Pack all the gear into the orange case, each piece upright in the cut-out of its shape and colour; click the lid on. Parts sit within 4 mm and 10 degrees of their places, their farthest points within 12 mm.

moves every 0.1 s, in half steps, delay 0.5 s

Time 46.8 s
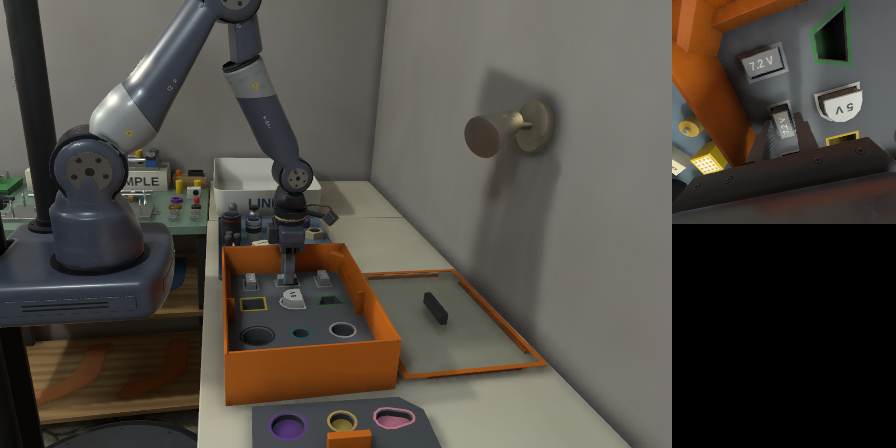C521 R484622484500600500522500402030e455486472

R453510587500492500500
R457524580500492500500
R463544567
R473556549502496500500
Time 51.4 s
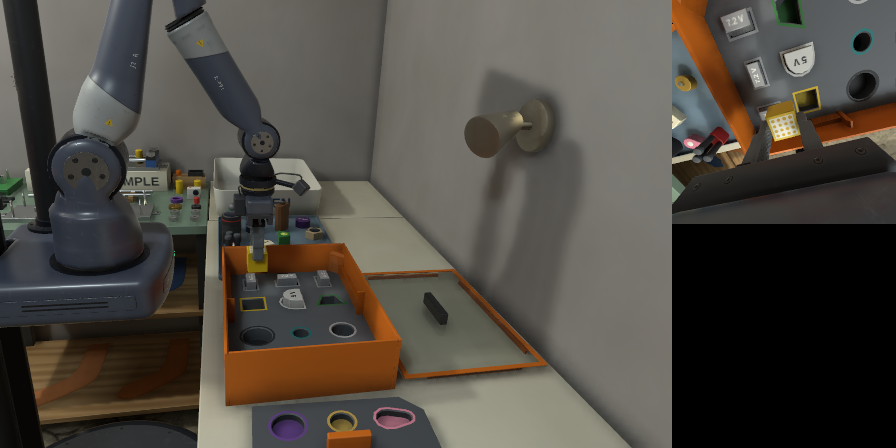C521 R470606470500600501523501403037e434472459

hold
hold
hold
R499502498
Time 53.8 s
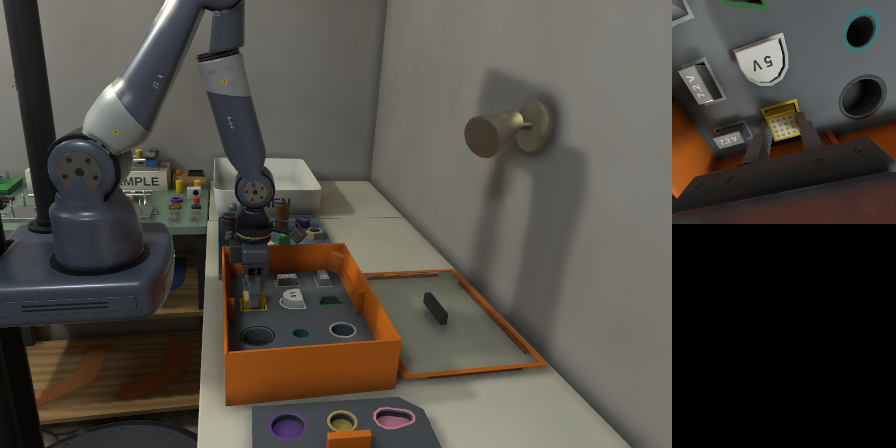C521 R470624460500600500522500403037e454483458

hold
hold
hold
hold
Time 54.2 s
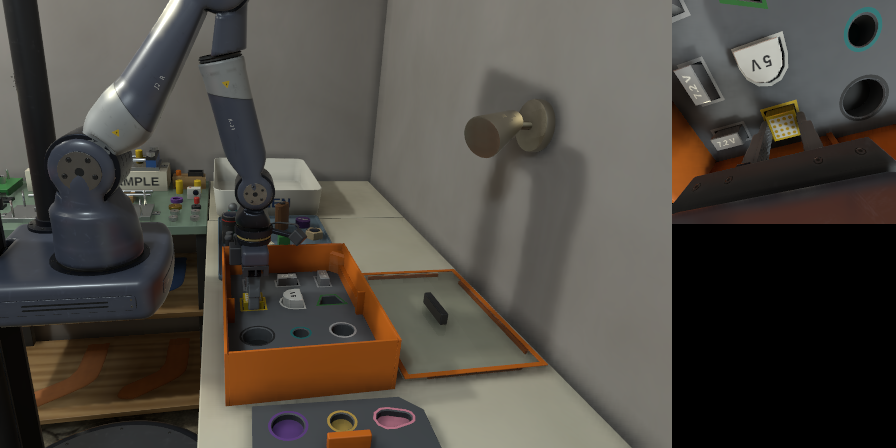C521 R470625460500600499522499403037e456484458

hold
hold
hold
R500500500500500500511
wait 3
R499496498
R498484500
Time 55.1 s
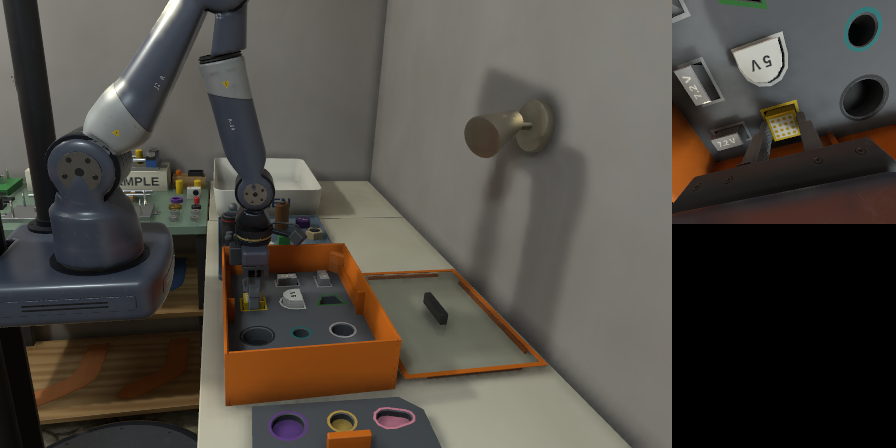C521 R470625460500600499522499403037e456484458

R497468503
R493450519500498500500
R491440537500496500519
R485438560500496500500
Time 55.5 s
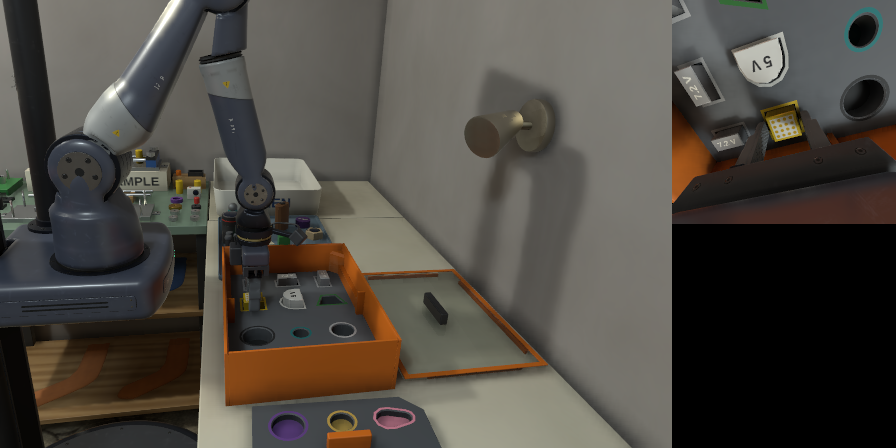C521 R470625460500600499522499403048e456484458

R478444579500496500500
R476456587500496500500
R475466593502496500500
R471482598502494500500
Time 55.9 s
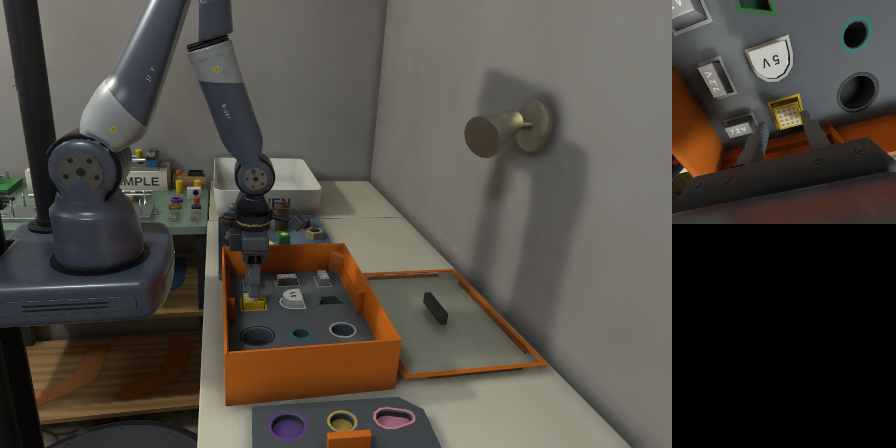C521 R469617463500600499523499403048e448479458

R469494597502494500500
R469500599502494500500
R467502599502494500500
R467504599502494500500
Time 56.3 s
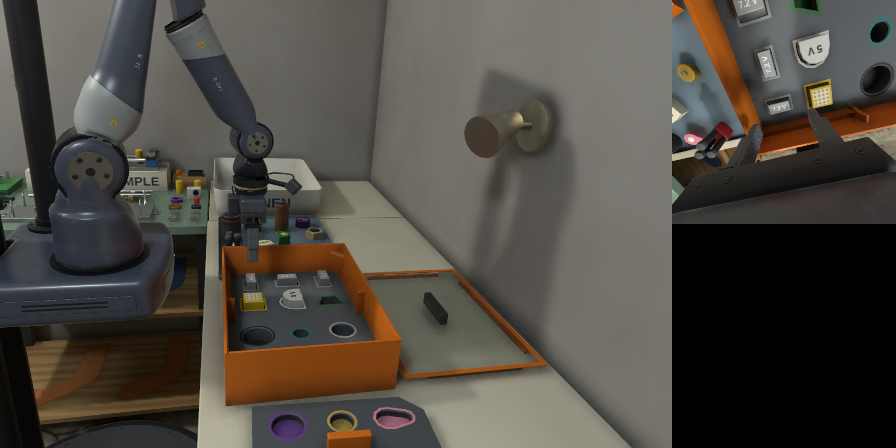C521 R465606481500600499526499404067e432472463

R467504599
R465504598502496500500
R463506600502494500500
R461506597500494500500
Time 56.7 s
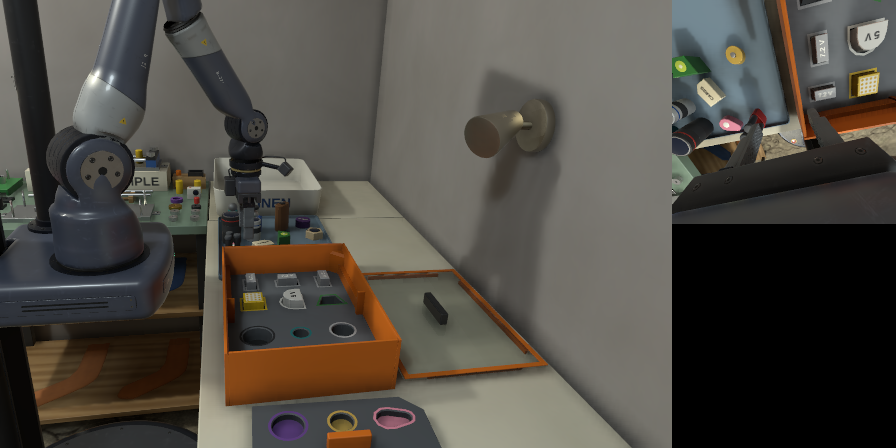C521 R458604502501600499531499405067e427472472

R462506594500494500500
R464506586502494500500
R469508575
R480514548501498502500
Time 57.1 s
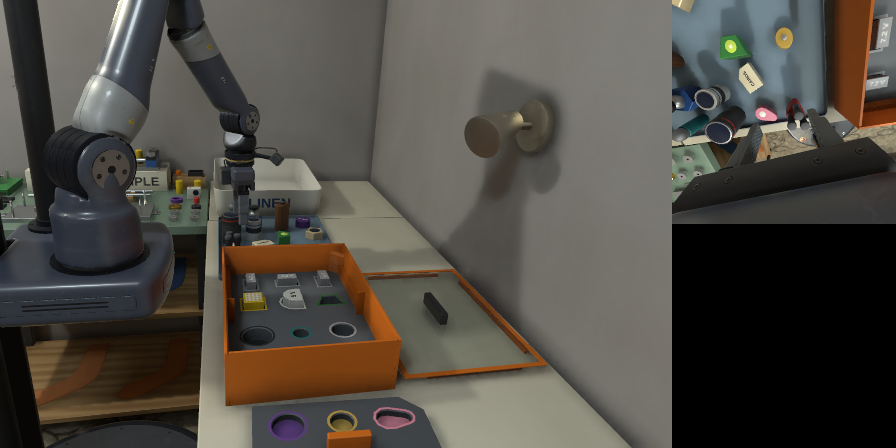C521 R451605524501600500534500406067e425476483

R487518526
R493514511
R497508505
hold
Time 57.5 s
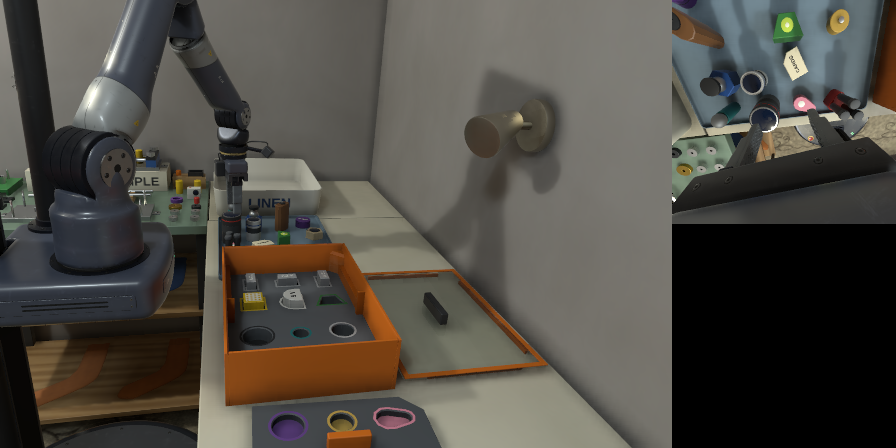C521 R443606544501600500538499408067e422481495

hold
hold
hold
R500510498
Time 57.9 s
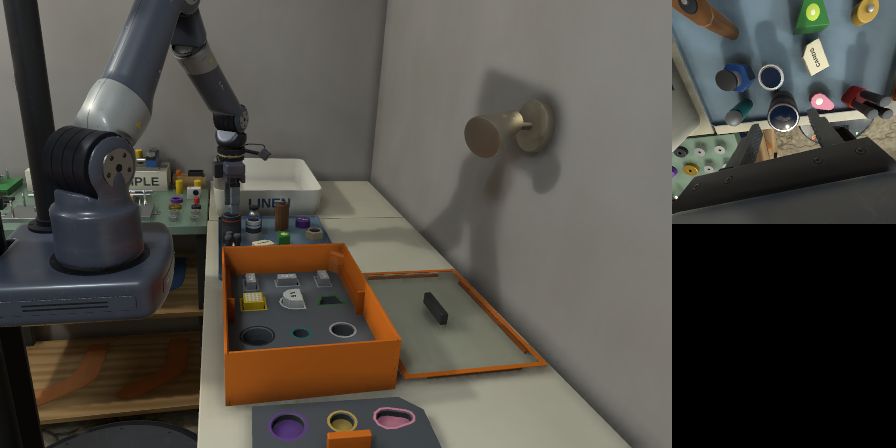C521 R440609550500600500539500408067e422485501

R499522498
R499532498
R500536498
R500532498
R500520498
R499508498
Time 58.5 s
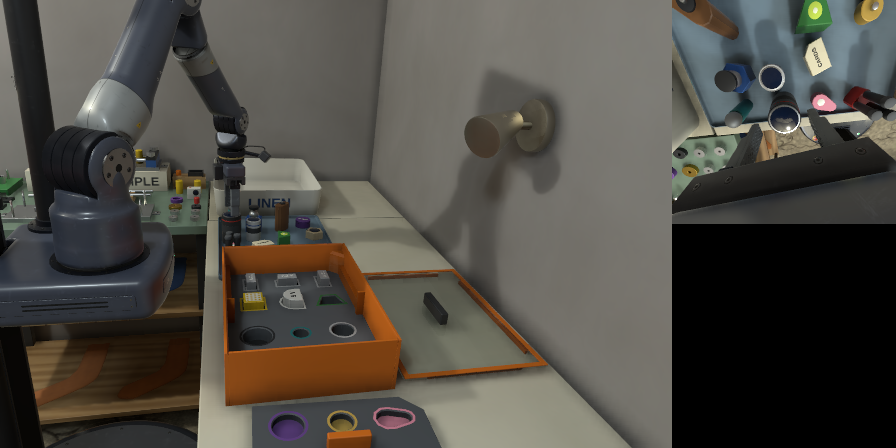C521 R440611550500600500539500408067e422485502

hold
R500500498
R500500498500498500471
hold
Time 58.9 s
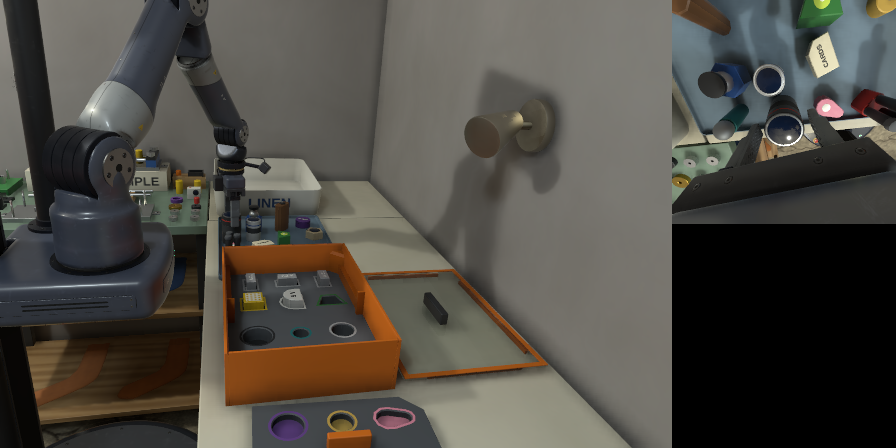C521 R440618550500600500539500408067e424489506

hold
hold
hold
hold
R500496498
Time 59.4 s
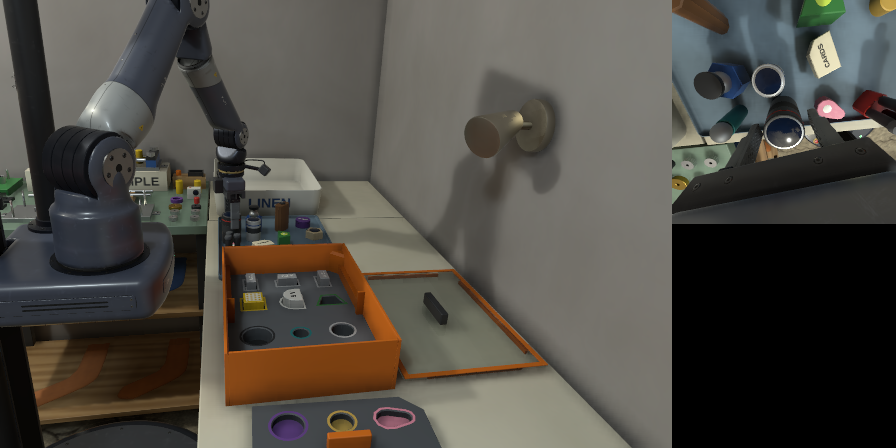C521 R440619550500600500539500408067e424490507

R500482498
R501464494
R505446479
R512432460
R519428439
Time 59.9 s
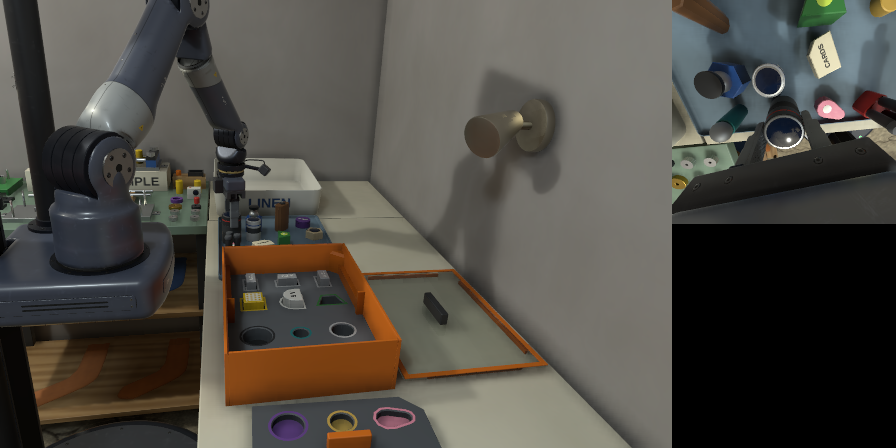C521 R440619550500600500539500408050e424490507

R523434423
R527436416
R528442414
R529458408
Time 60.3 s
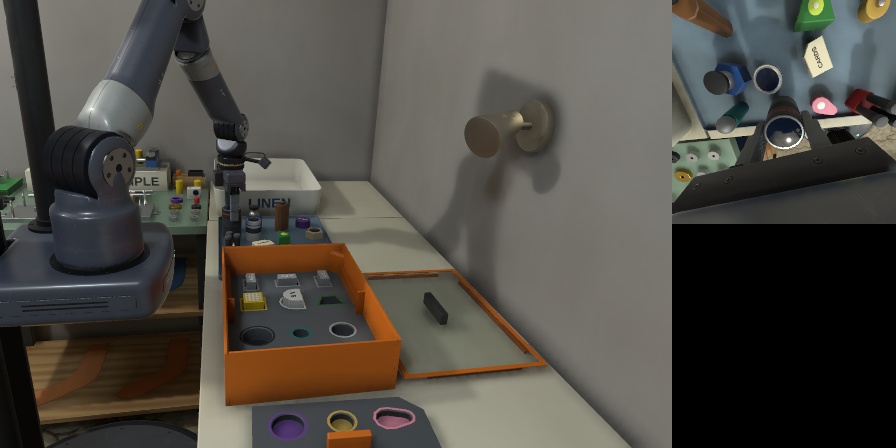C521 R441613548500600500539500408050e423486502

R531474403
R532484399
R532488397
R532492397
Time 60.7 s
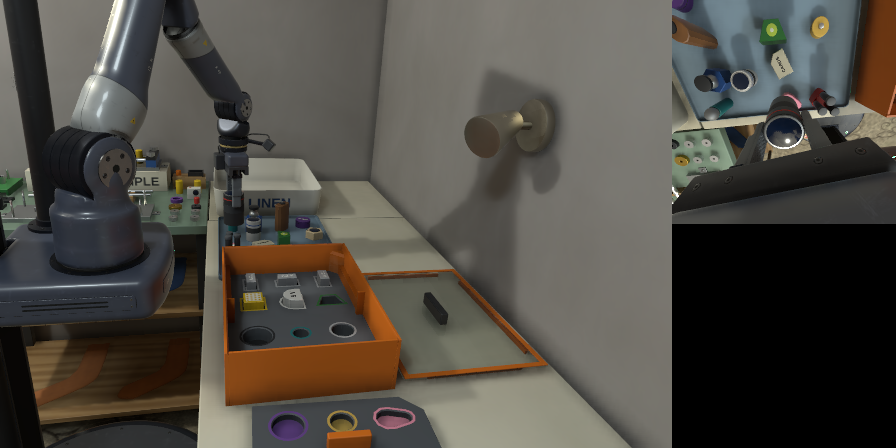C521 R446598533500600500539500408050e421475485

R534494399
R534496397
R532500397
R532504397
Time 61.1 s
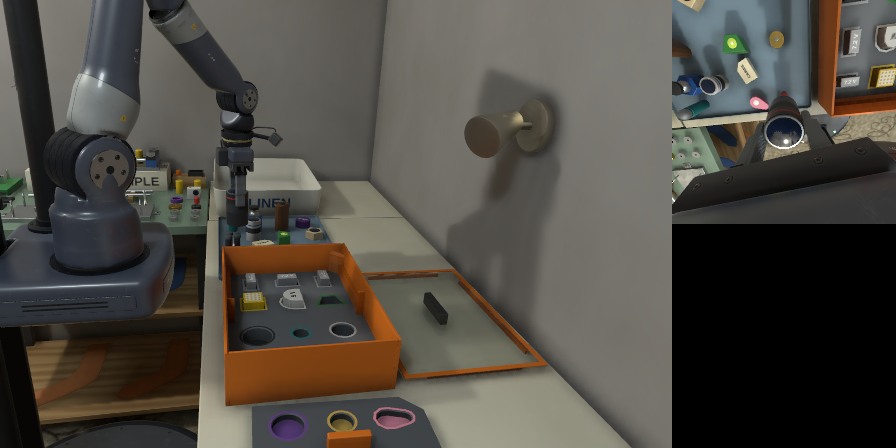C521 R452592513500600500539500408050e418469469

R534506399
R534508399
R533508401500500500500
R534510399
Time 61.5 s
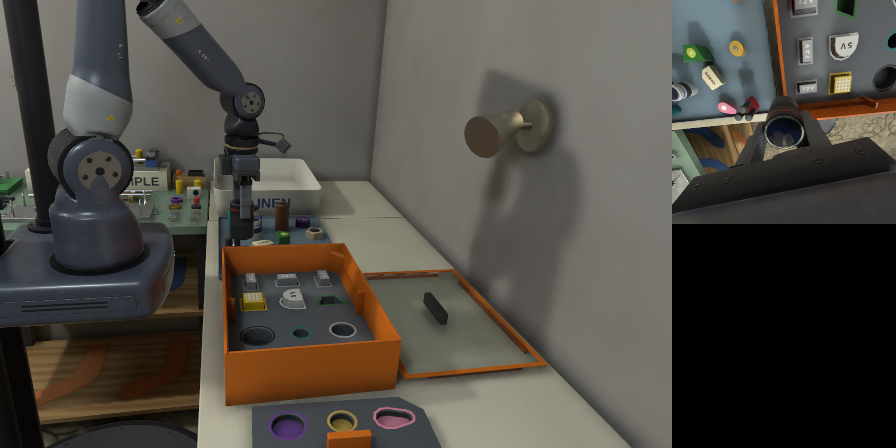C521 R459591490500600501539500408050e415467459

R534512399
R532526405
R530542413
R525554426
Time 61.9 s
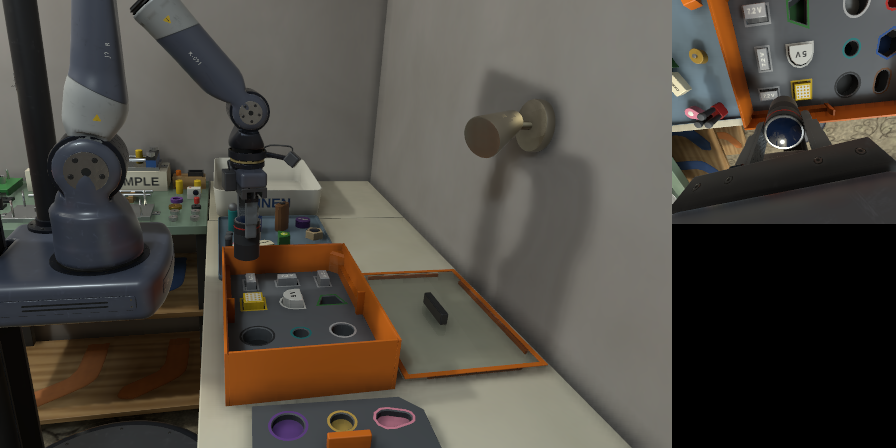C521 R465592468500600500539500408050e416467453

R518556443
R511548466
R506534483
R504520493
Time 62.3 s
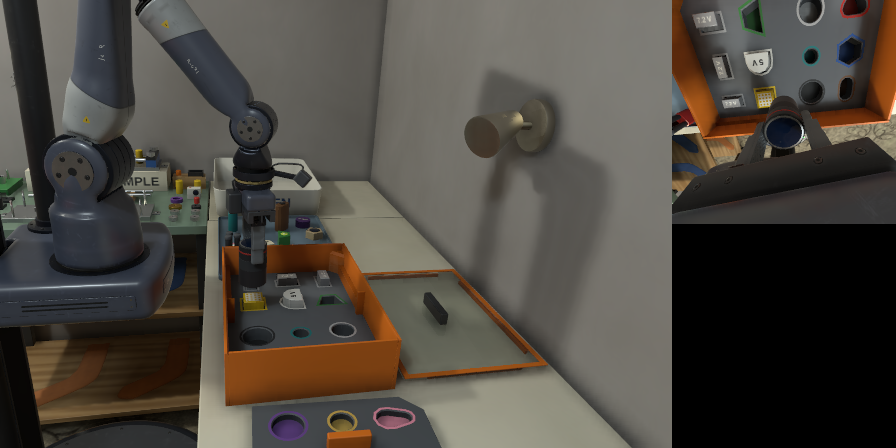C521 R472596447500600501539501408049e423468448

R503510497
R500504498
hold
hold
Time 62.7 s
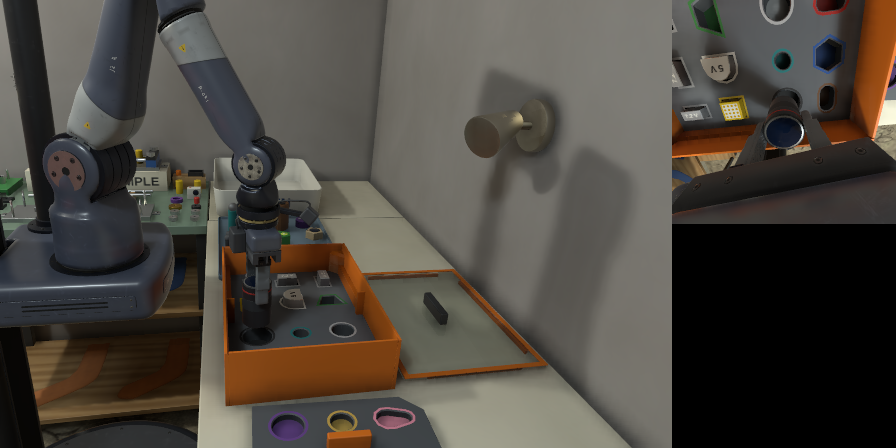C521 R476607434500600500539500408049e438474442

hold
R500500500
R498502500
R499506498
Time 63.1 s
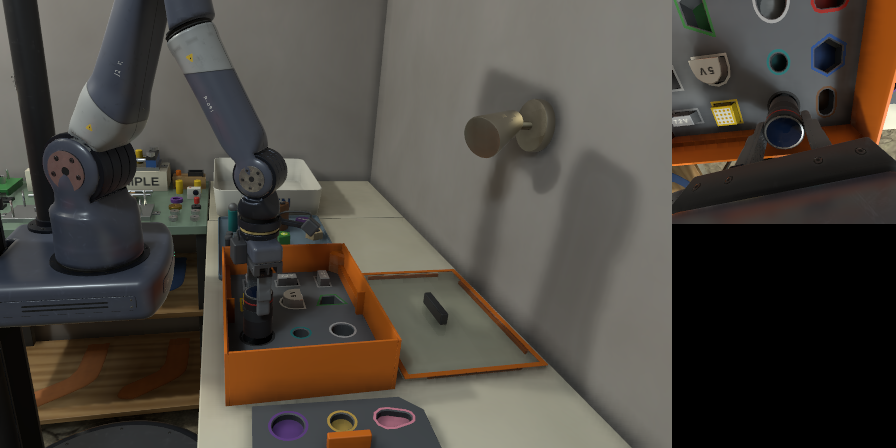C521 R476610433500600500539500408049e442475441

R499508498
R500508500
R500508500
R500508500
R498508500
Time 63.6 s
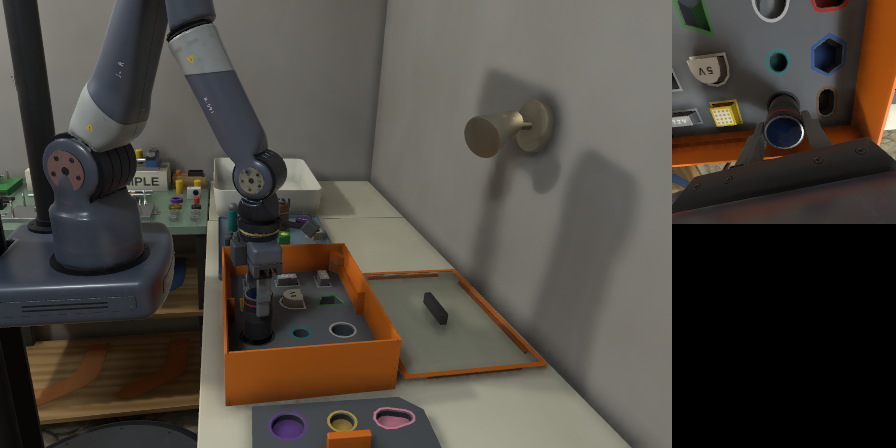C521 R476611433500600500539500408049e442476441

R498508500
R498508500
R500508500
R500508500
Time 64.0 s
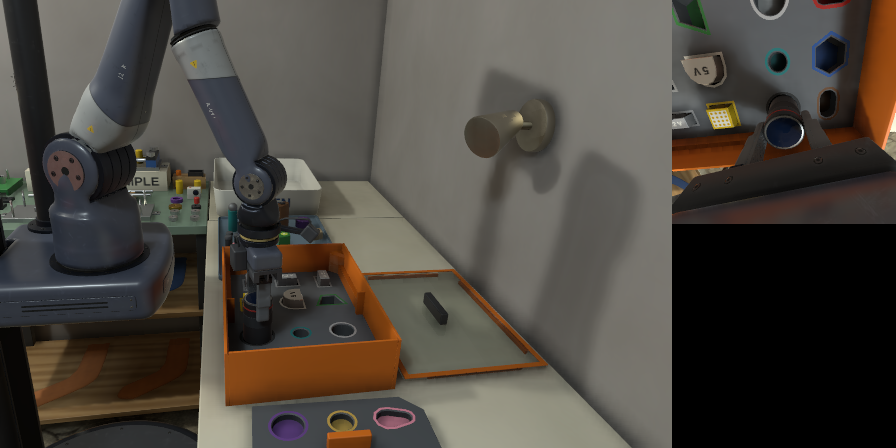C521 R476614433500600500539500408049e445477440

R500508500
R498508500
R498508500
R500508500
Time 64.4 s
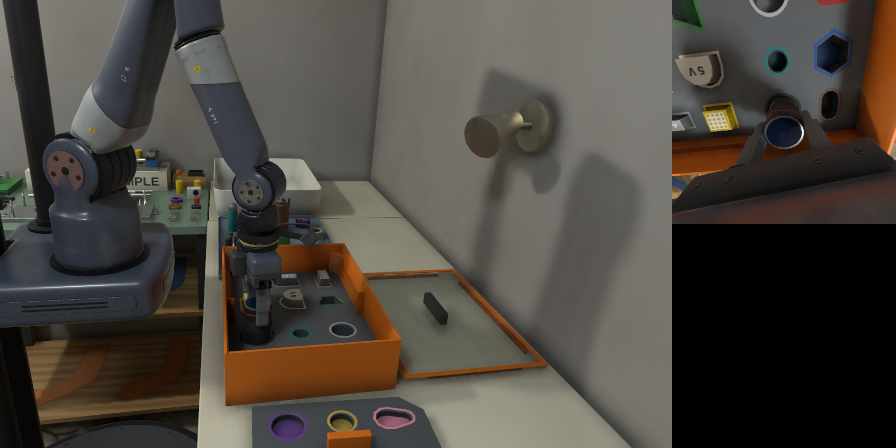C521 R476616433500600500539500408049e447478439

R500508500
R498504500
R498502500
hold
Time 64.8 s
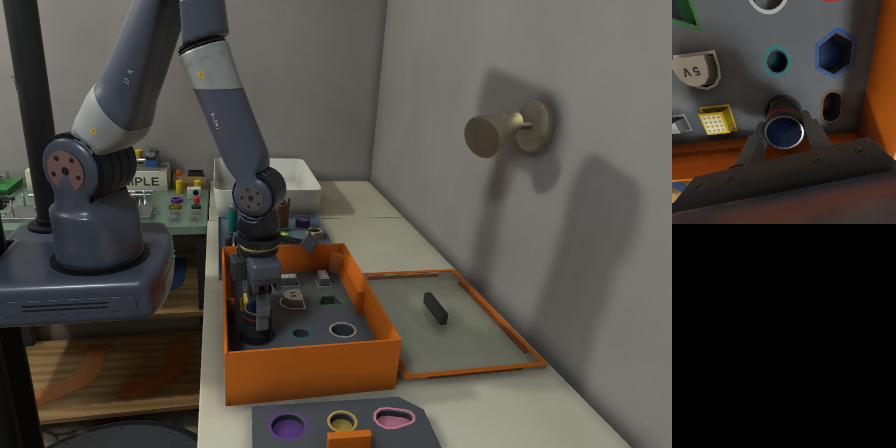C521 R476618433500600500539500408049e449480439

hold
R500498500
hold
hold
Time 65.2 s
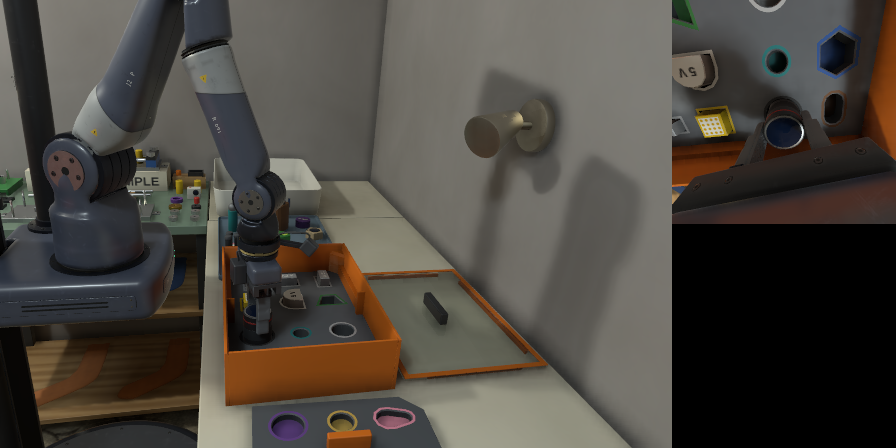C521 R476619433500600500539500408050e451481439

hold
R498500500500500500511
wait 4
R500488500
R500474500
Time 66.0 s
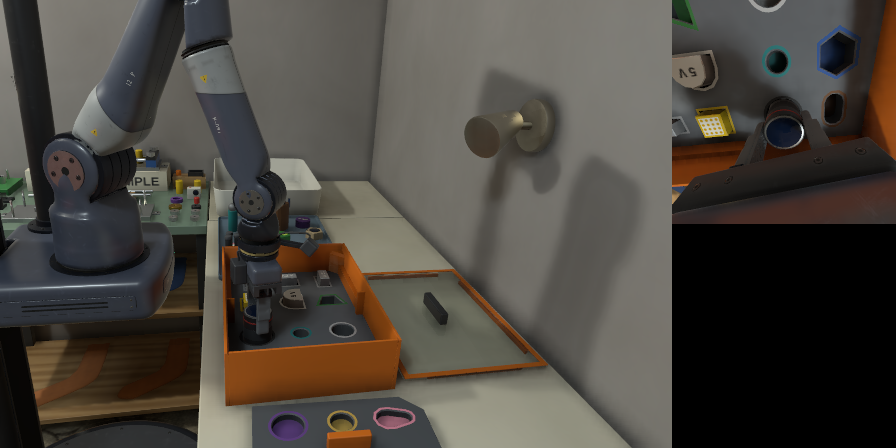C521 R476620433500600500539500408053e451481439

R497458505
R494446515
R490452539
R483470566500500500483
R478484587
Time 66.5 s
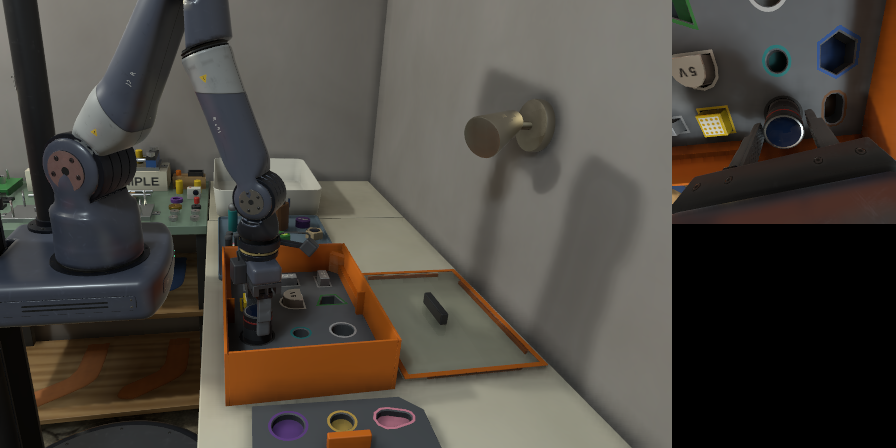C521 R476619433500600500539500408061e450480439

R475490599
R472492602
R472492602
R472492602
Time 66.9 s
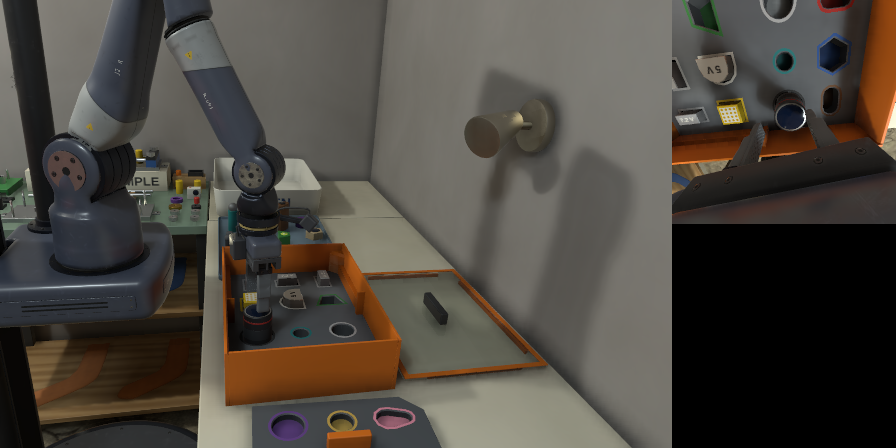C521 R475609437500600500539500408061e439474443

R472494602
R472494604
R472496604
R470498604
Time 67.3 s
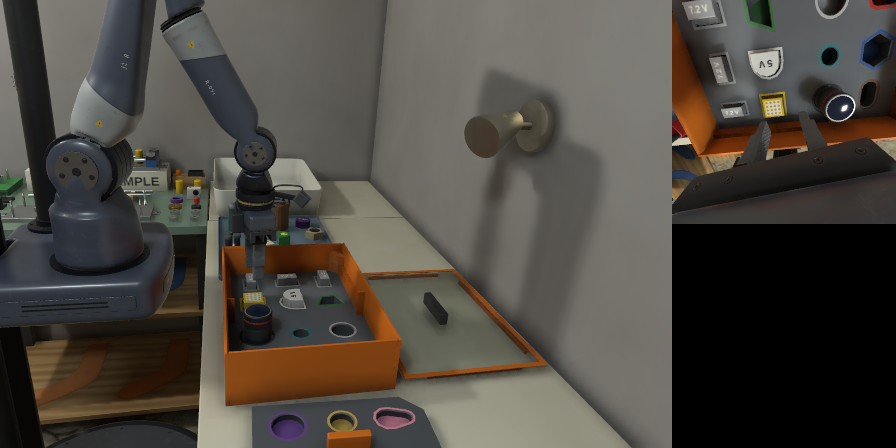C521 R470606458500600499539499408044e434472454

R470500602
R470502602
R470502604
R470500604
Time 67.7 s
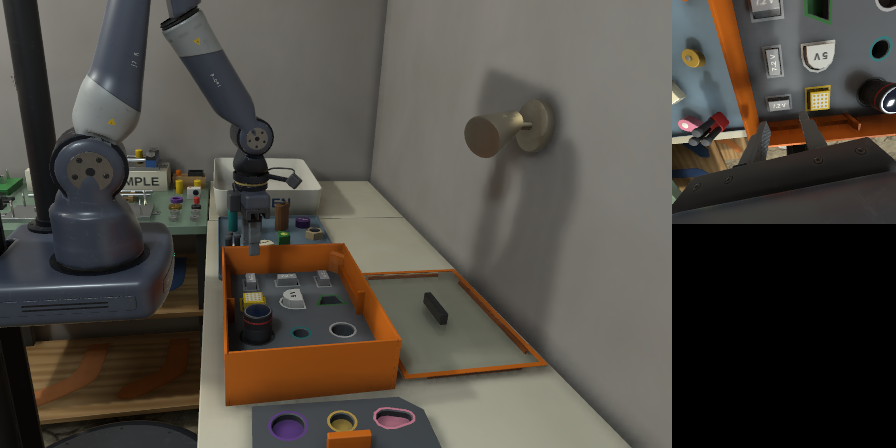C521 R465604481500600500539499408044e430471463

R467500605
R468502601
R468502601
R468502601
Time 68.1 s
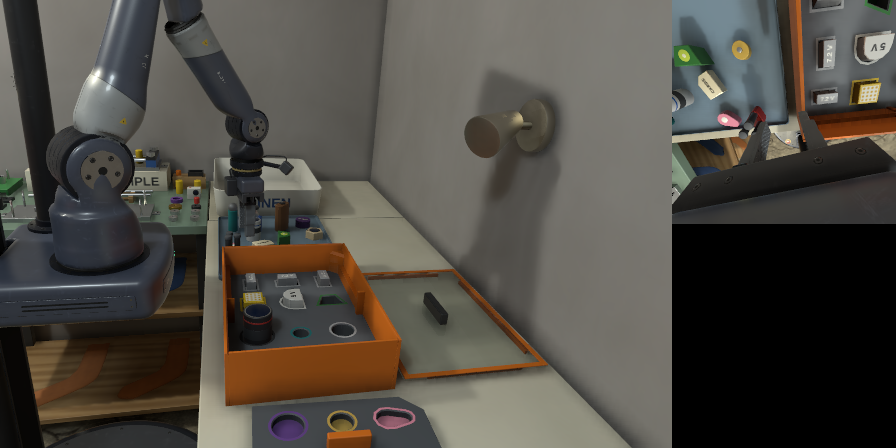C521 R458604503500600500539500408044e428473474

R466502601500500500500
R467500599
R466500601
R466502593
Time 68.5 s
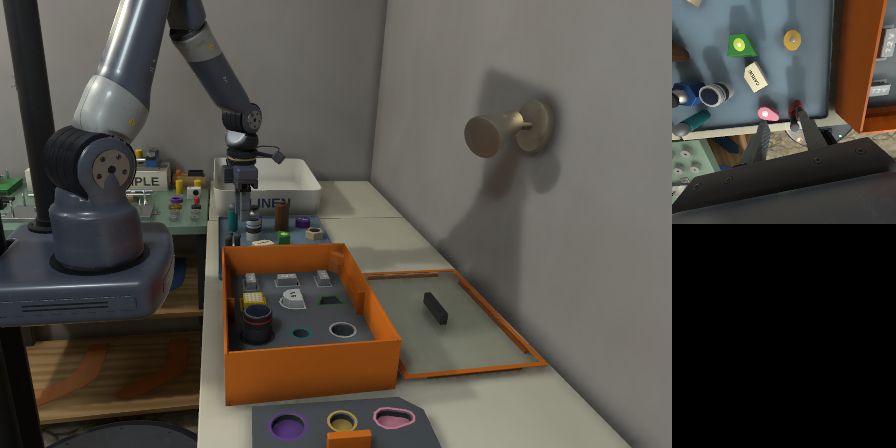C521 R452604526500600500539500408044e425477486

R469504583
R479508561
R486514538
R493516519
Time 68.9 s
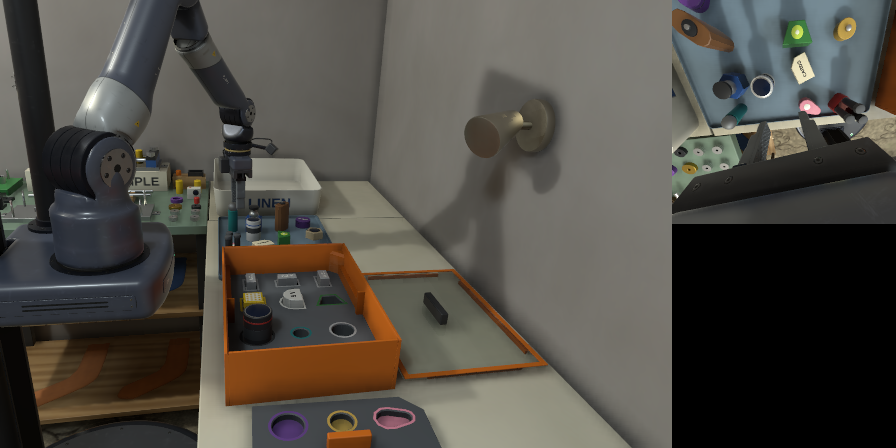C521 R444604549500600499539499408044e423483498

R496512507
R498506501
hold
hold
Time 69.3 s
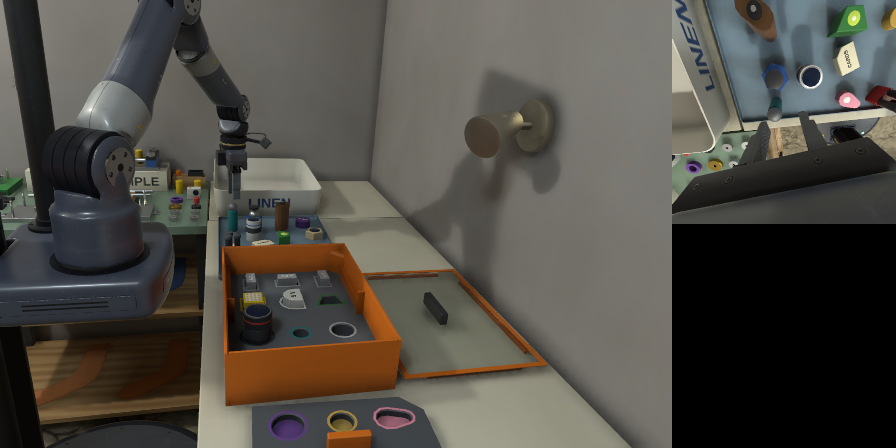C521 R438606567500600499539499408044e420490508

R500498498
hold
hold
R500498498
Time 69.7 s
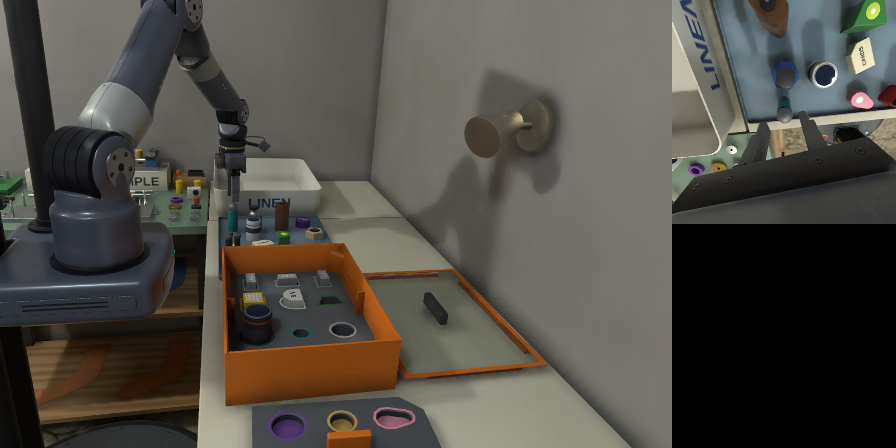C521 R437608570500600500539500408044e420492511

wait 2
R501512496
R501530496
R501544496
R500550498
R499542498
R499524498502502499500
R499510498
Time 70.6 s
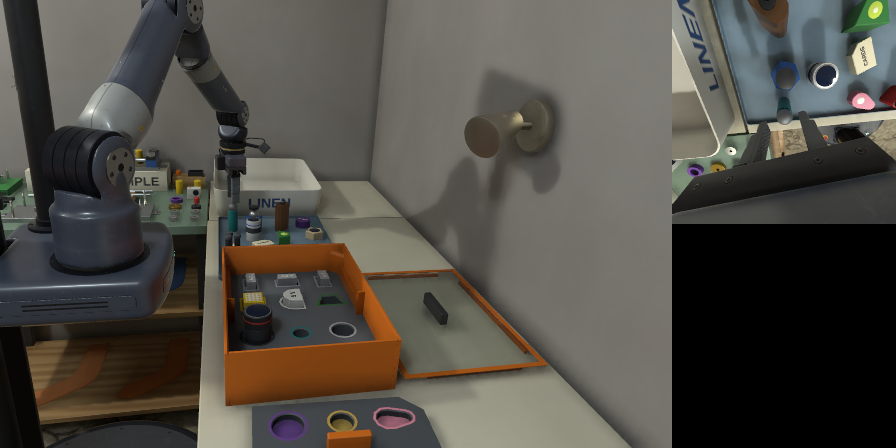C521 R438610570500600500539500408044e420493511

R500502498500500500500
hold
R500500498500500500471
hold
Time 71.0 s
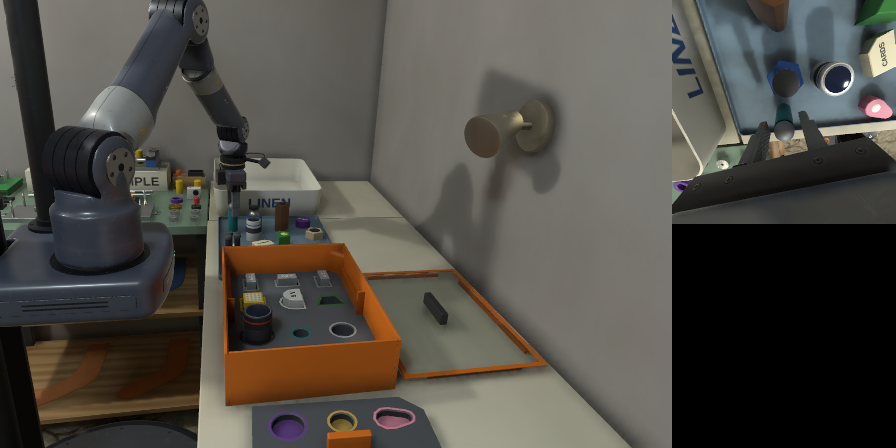C521 R438620570500600500539500408044e422498516

hold
hold
hold
R500498500
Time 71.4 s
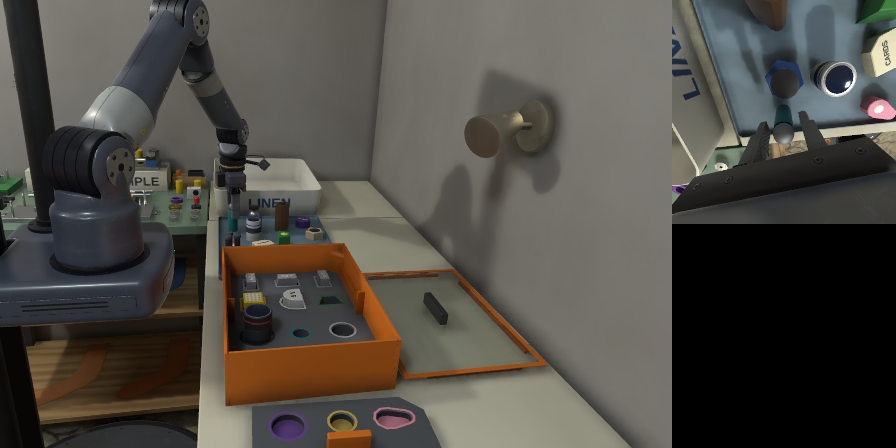C521 R438621569500600500539500408044e422498517

R500494500
R500482498
R502464492
R510446478500498500500
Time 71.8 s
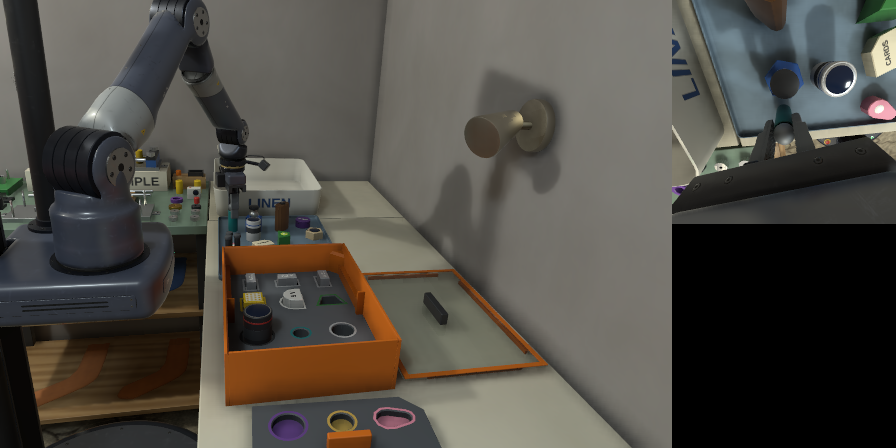C521 R438621569500600500539500408025e422499517

R519432457
R528432437500496500500
R534438422
R539454411500496500500
R542468405500494500500
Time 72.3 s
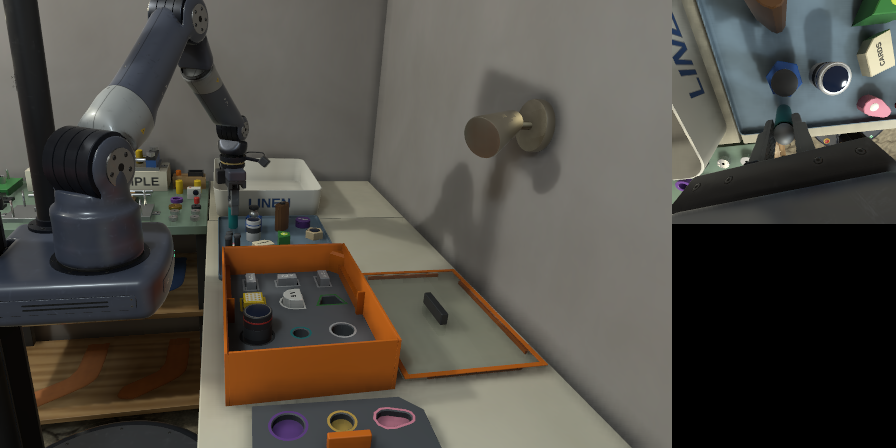C521 R438617569500600500539500408025e422496515

R543478402498494500500
R543482402498494500500
R546484400500494500500
R545484402500494500500
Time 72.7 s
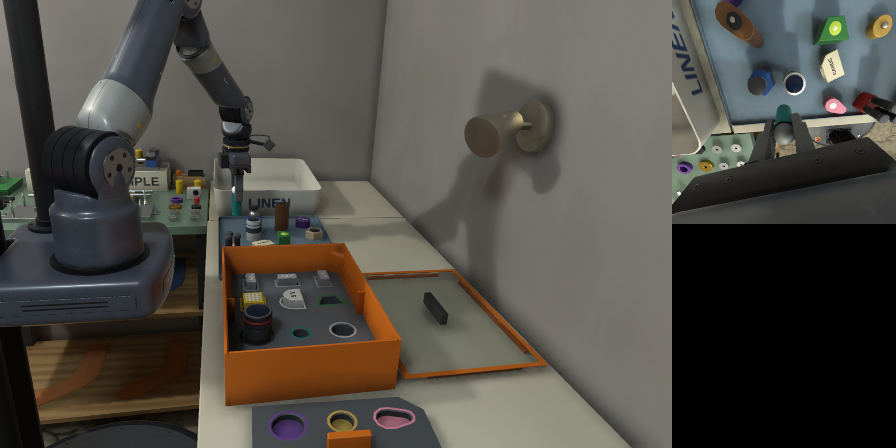C521 R443603557500600501541500409025e422485501

R543482402498494500500
R543484402498496500500
R543484402500496500500
R546484400500494500500
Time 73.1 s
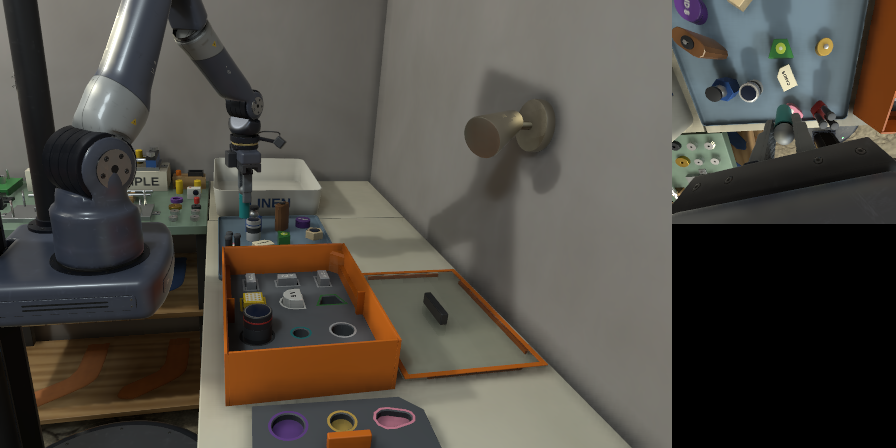C521 R452598536500600501545500411025e424477487

R546490400498494500500
R545498402498494500500
R545510404498494500500
R545520404498494500500
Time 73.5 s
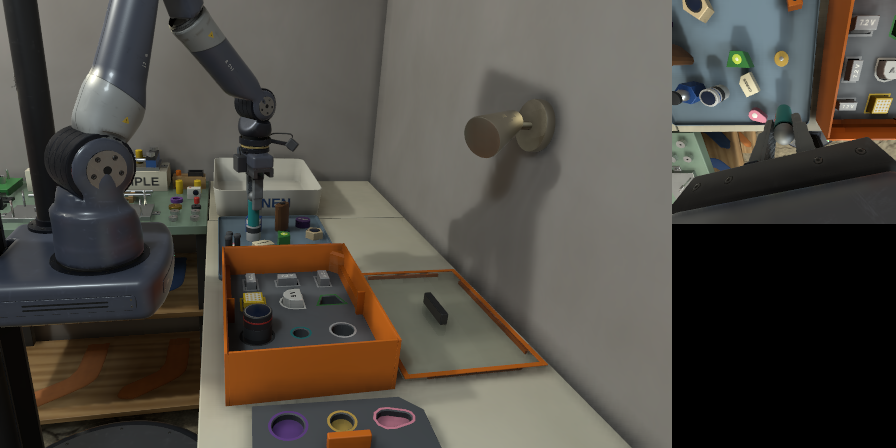C521 R462595514500600501549501413025e425472474

R545526404498494500500
R545528404
R545528404500494498500
R545530402500494500500
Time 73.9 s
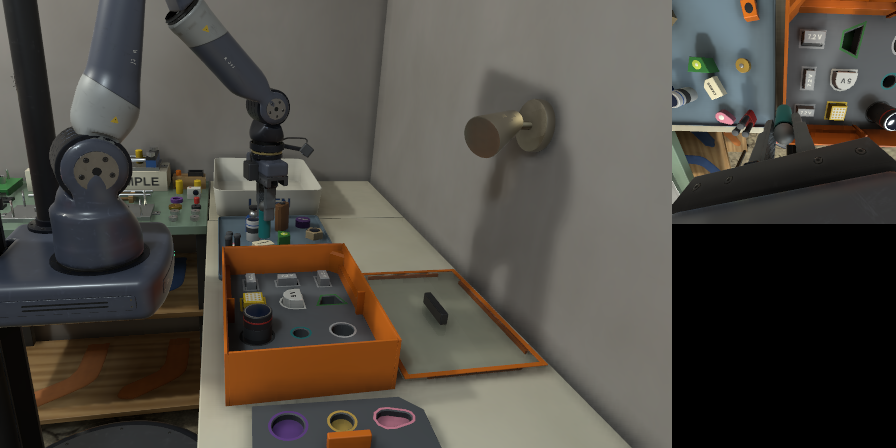C521 R471593492500600501552501415025e425470464

R545530402498494500500
R544528406498494500500
R541528411
R535528424499496498500
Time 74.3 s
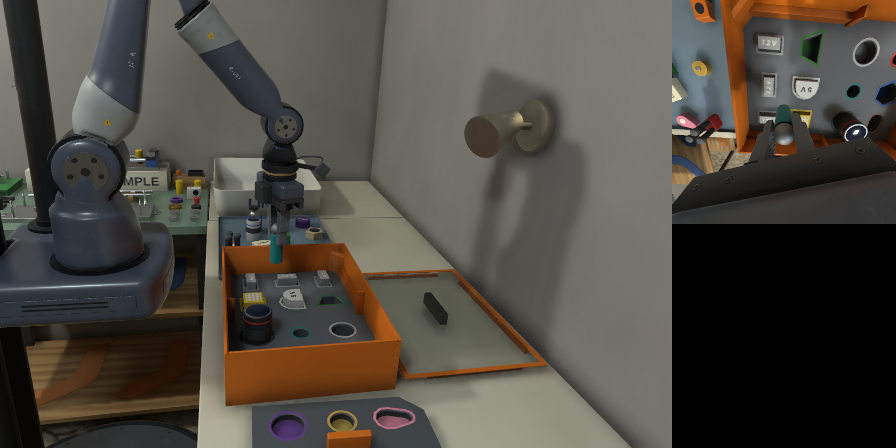C521 R480598472500600501556501417025e433472458

R525528449
R516526471498498500500
R508520485
R503512495
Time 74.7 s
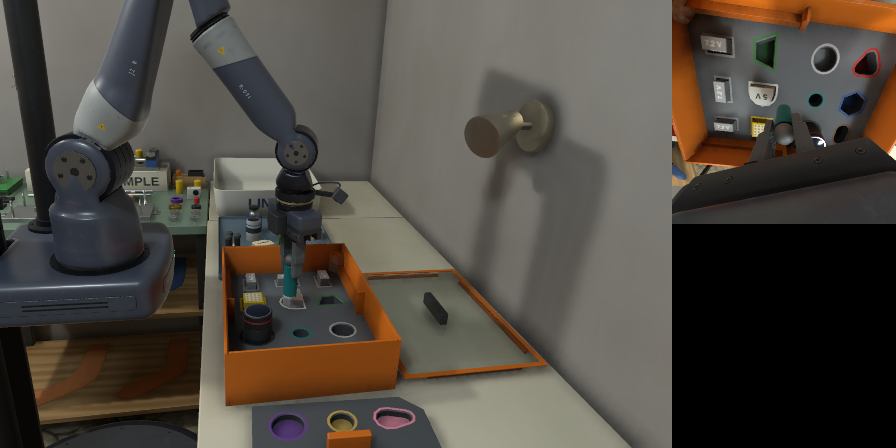C521 R489604450500600501559501420025e443476450

hold
hold
hold
hold
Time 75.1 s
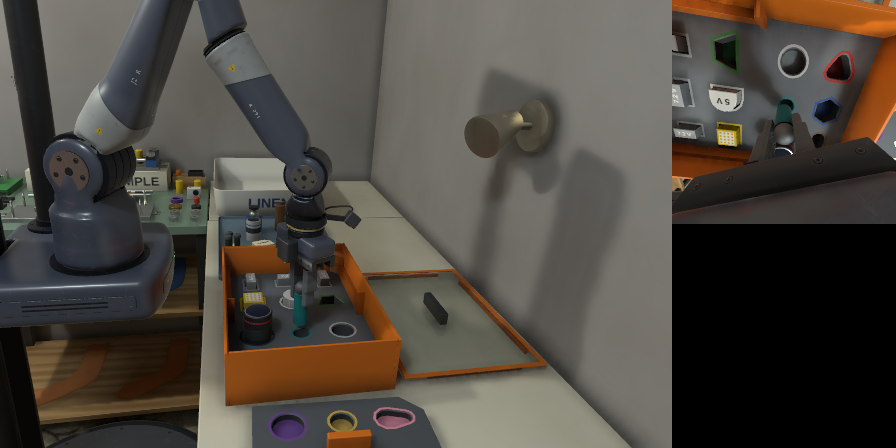C521 R495610438500600500561500421025e451480443

R498500500
R498500501
R498500501
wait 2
R498500500
R498504501
